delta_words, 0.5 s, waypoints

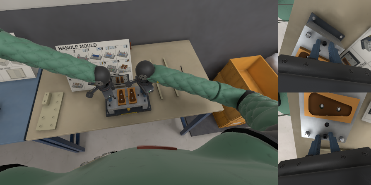R 27 697 397, 0 100 -1, -52 1 86, 24. L -172 697 367, 0 100 0, -49 0 87, 24. Base. Head -9 60. Camera 1655, 0 87 50, 100 0 0

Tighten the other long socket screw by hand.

R away 1 ccw 39 L down 1 ccw 39 B500501500 E504497
